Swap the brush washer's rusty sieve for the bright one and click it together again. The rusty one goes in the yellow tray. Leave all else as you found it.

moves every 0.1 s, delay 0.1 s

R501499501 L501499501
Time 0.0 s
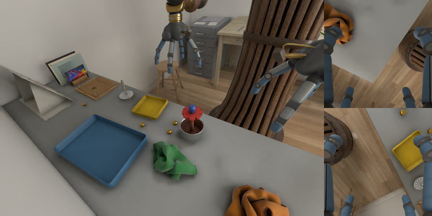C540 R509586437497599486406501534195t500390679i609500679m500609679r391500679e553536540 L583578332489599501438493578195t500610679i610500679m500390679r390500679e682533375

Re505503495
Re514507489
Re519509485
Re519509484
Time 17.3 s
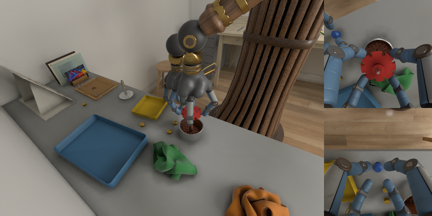C540 R508623403500600500514500401044t500468679i532500679m500532678r468500679e580539478 L517604364500600500598500480077t500549678i548500679m500453679r449500678e599471349

Lt500496500i496500500m500505500r504500500
Lt500501500i496500500m500500499r504500500
Li501500500m500500499r504500500
Lt500498500i498500500m500505499r501500500
Lt500494499i493500498m500510498r506500498
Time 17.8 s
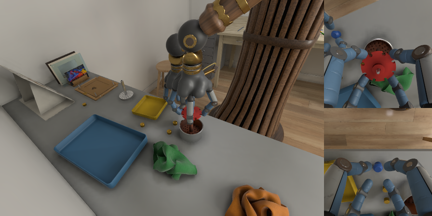C540 R508623403500600500514500401044t500468679i532500679m500532678r468500679e580539478 L517604364500600500598500480073t500548679i545500679m500455679r454500679e599471349

Lt500491498i487500496m500514496r510500497
Lt500491497m500514495r511500496
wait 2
R502499500 Lr510500497
L502499500
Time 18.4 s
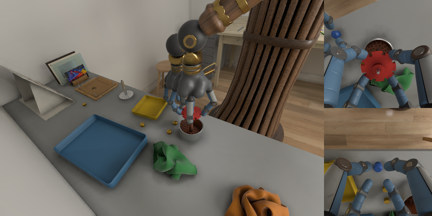C540 R508623403500600500514500401044t500468679i532500679m500532678r468500679e580539478 L516604364500600500598500480069t500546679i544500679m500457679r455500678e599471349

hold
R501499501
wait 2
L501495500
L502490500e497494499
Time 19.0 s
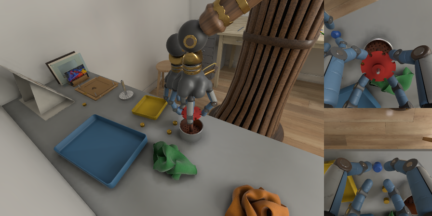C540 R508623403500600500514500401044t500468679i532500679m500532678r468500679e581539478 L517604364500600500598500480069t500545678i544500679m500457679r455500678e599471349

R501495499499500501500 L502483501
R502490497497500502500 L501477501
R503482493495500503500 L502471498
R505473488493500504500 L503465496499500500500e503477489
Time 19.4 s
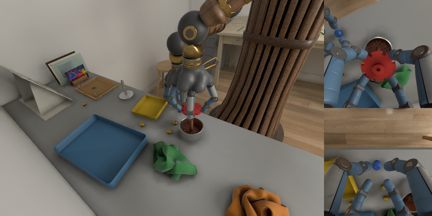C540 R508621402499600498514498401044t500468679i532500679m500532678r468500679e581539479 L517598364499600500598501480069t500545678i544500679m500457679r455500678e600465346

R505464483491500506500 L506471482497500503500e509476484
R505459481489500507500 L512485466495500506500e518483479
R506457478488500507500 L517497455494500508500e527495476
R507457475488500507500 L517501453494500509500e536507475
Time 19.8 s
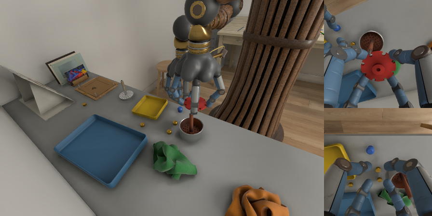C540 R510606395491598484515486402044t500468679i532500679m500532678r468500679e584542486 L520587356495600495598504480069t500546678i544500679m500457679r455500678e605455338

R507460471489499506500 L517503452494500509500e534508478
R507465467491499504500 L516503453494500509500
R508476461495500502500 L515503454493500509500i488499496m499513495e535511483
R508489456499500499500 L516503455493499509500e540517484
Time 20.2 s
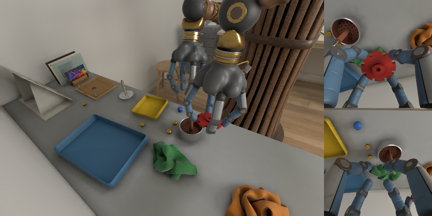C540 R513588381483593469517471406044t500468679i532500679m500532678r468500679e586542487 L527588334482597485597515478069t500546678i544501679m500457679r455500678e621455328

R507506463501500498500 L515503458493499508500e533512488
R505520477501500499500 L513502463494500507500e523508492
R502522491 L509501475496500505500e517505495
R501516500500500500500 L506499487497500504500e510504497
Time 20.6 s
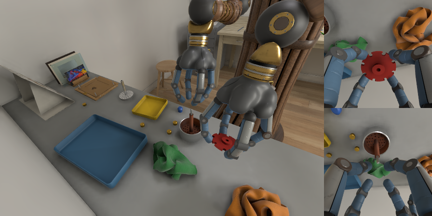C540 R517590365485594469517472406044t500468679i532500679m500532678r468500679e587537473 L534589314471593476594524477069t500546678i544500679m500457678r455500678e637460323

R500509504 L503498495
hold
hold
hold
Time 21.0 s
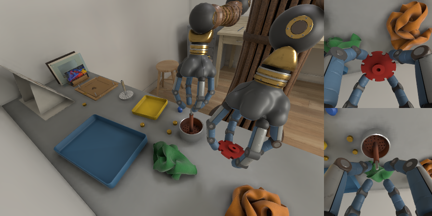C540 R517595365485594469517472405044t500468679i532500679m500532678r468500679e586537473 L536589310468591473593526476069t500546678i544500679m500457678r455500678e640460322

hold
L500499502
hold
L499499503
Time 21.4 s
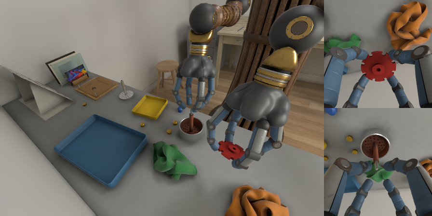C540 R517595364485594469517472406044t500468679i532500679m500532678r468500679e586537473 L536590310468591473594526476069t500546678i544500679m500457678r455500678e640460322

hold
hold
hold
R500503501t500505500i495500500m500497501r505500500
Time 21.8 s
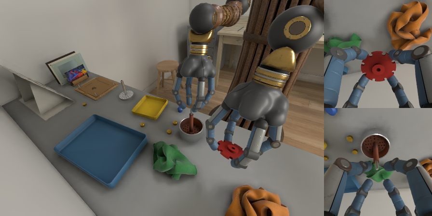C540 R517595365485594469517472406044t500468679i532500679m500532678r468500679e586537473 L535590310468591473594526476069t500546678i544500679m500457678r455500678e640461322

R500509501t500506500i494500500m500496501r506500500
R500516502t500506500i494500500m500495500r506500500
R500521502t500506500i494500500m500494500r506500500
R501524502t500506500i494500500m500494500r506500500 Lm500513496r510499498
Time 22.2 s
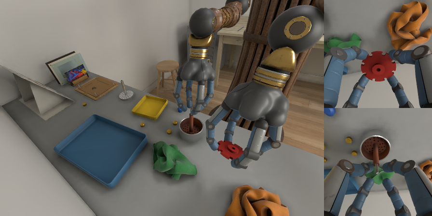C540 R517599364485594470517472405035t500474679i527500679m500528679r473500679e586538473 L535590310468591473594526476069t500546678i544500679m500457678r455500678e640461322

R501523502t500506500i494500500m500494500r506500500
R500517502t500506499i494500499m500494499r506500499
R500510502t500506499i493500499m500494499r506500499
R501505502t500503500i494500500m500494500r506500500
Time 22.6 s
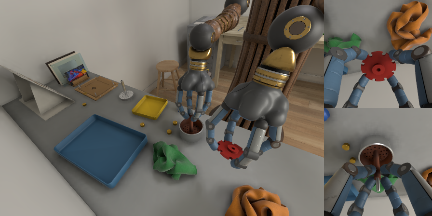C540 R517609365485594470517472405021t500481679i520500679m500522679r480500679e586538474 L535590310468591473594526476069t500545678i544500678m500457679r455500679e640461322

Rt500499500i495500500m500495500r505500500
Ri499500500m500495500r500500499
R500499501t500504498i496500497m500496497r505500496
Rt500508497i491500494m500492494r510500494
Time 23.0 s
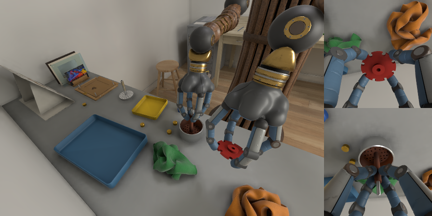C540 R517611365485594469517472406015t500482679i515500680m500517680r483500680e586538474 L535590310468591473594526476069t500545678i544500678m500457679r455500679e640461322

Rt500510496i487500493m500489493r514500493
Rt500508496
hold
hold
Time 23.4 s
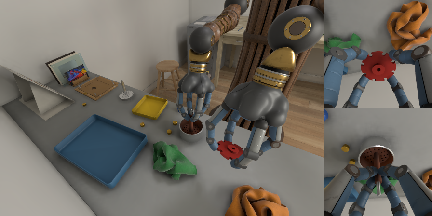C540 R517611365485594470517472405011t500485678i514500678m500516678r484501679e585538474 L535590310468591473594526476069t500545678i544500678m500457679r455500679e640461322

hold
Li489500497r510499497
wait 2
R500493501i489501493m499489494
R500486501
R500477501e503497494
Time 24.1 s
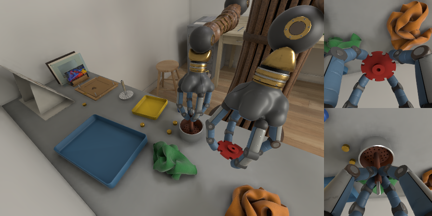C540 R517610365485594470517472405011t500485678i514500678m500516678r484500679e585538474 L535590310468591473594526476069t500545678i544500679m500457679r455500679e640461322

R500468502
R500458501
R500452501
R500449501
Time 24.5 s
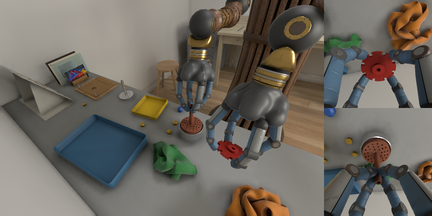C540 R517596365485594469517472406011t500485678i514500678m500516678r484501679e587537473 L535590310468591473594526476069t500545678i544500679m500457679r455500679e640461322

R500449502
R496451505e499492482
R491457510i489502495m498490495
R482478522502500499500
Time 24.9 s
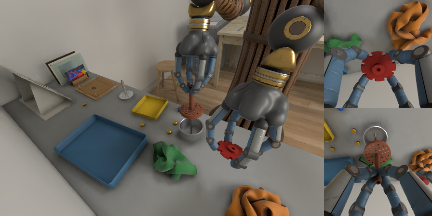C540 R516574365485594469517472406011t500485678i514500678m500515678r484500679e587536469 L535590310468591473594526476069t500545678i544500679m500457679r455500679e640461322

R472501533503500498500
R468513537502500498500
R468516537502500499500 L500498502
R468517537502501499500
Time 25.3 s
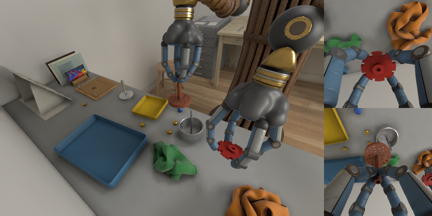C540 R505572377487595472517474405011t500485678i514501679m500516678r484500679e583536470 L535590310468591473594526476069t500545678i544500679m500457679r455500679e640461322

R469516536502501499500e490500502
R470516536502500499500e490499500
R470516536503500499500
R469516537
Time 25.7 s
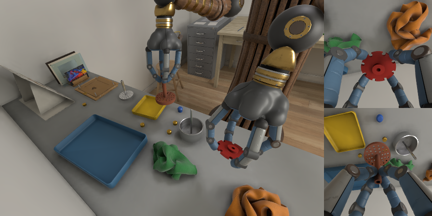C540 R490580392489596475516477404011t500485678i514501679m500516678r484500679e578537473 L535589310468591473594526476069t500545678i544500679m500457679r455500679e640461322

R469516536502500500500 Li490499497m501514495r511499496
R470518536502500499500t500508495i489501493m499491495r512500493
R473520533502500499500
R481524523502500500500
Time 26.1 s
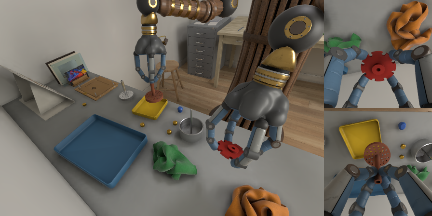C540 R476588407490597479516480403011t500485678i514501679m500516678r484501679e572536474 L535589310468591473594526476069t500545678i544500679m501457679r455500678e640460322

R490527512
R497521505e498498497
R501513502
R502505500
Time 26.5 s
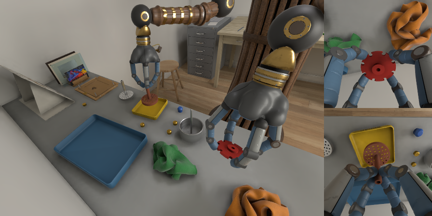C540 R469599413491598480516482403011t500486678i514501678m500516678r485501678e569536475 L535589310468591473594526476069t500545678i544500679m501457679r455500678e640460322

hold
hold
hold
R499502502
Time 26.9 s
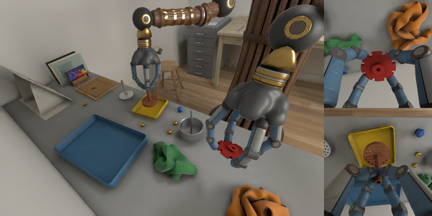C540 R470600413490598480516482403011t500486678i514501678m500516678r485501678e570536475 L535589310468591473594526476069t500545678i544500679m501457679r455500678e640460322

R498507502
R498513502
R499517502
R500516502
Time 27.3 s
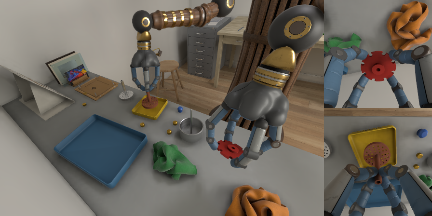C540 R469604413490598480516482403011t500486678i514501678m500516678r485501678e569536475 L535589310468591473594526476069t500545678i544500679m501457679r455500678e640460322

R500512501
R500508501
R501506501
hold
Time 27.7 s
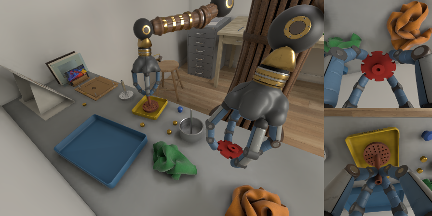C540 R469610414490598480516482403011t500486678i514501678m500516678r485501678e569536475 L535589310468591473594526476069t500545678i544500679m501457679r455500678e640460322

R501500502 Lm499514496r510500497
Rt501507496i488502494
hold
Rt501506497i491502495m499493497r509500495
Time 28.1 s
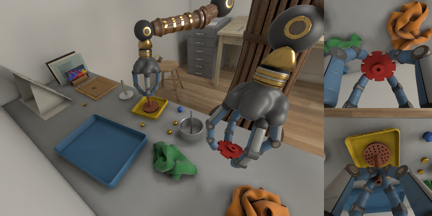C540 R469611414490598480516482403011t500486678i514501678m500516678r485501678e569536476 L535589310468591473594526476069t500545678i544500679m500457679r455500678e640460322

Rt500502499i497500498m500498499r503500498
R500498501t500499500i501500500m500501500r499500500
Rt500499500i501500500r499500500
R501497501t500498500i502500500m500501500r498500500
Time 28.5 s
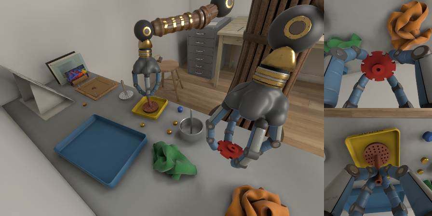C540 R469611414490598480516482403013t500485678i515501679m500517679r483501679e569536476 L535589310468591473594526476069t500545678i544500679m500457679r455500678e640460322

R501493501t500498499i502500499m500502499
R500488501t500494500i507500500m500506500r495500500
R499478503t500488501i512499500m500511500r489499500
R495470507499500501500t500486501i514499500m500513500r487499500
